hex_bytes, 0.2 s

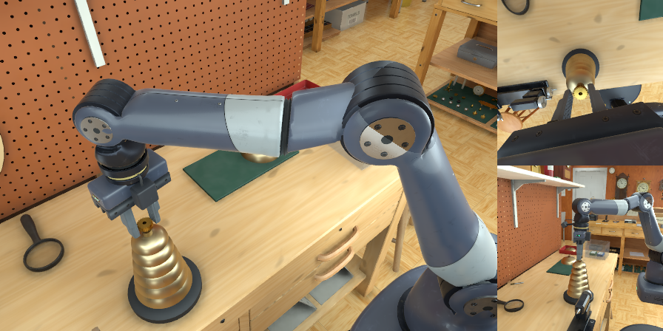R -189 496 406, -1 100 0, 68 0 74, 32. Base. Camera 715, -2 67 74, 100 2 0

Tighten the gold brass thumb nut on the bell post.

8008008007FD8005A8DB4800800800
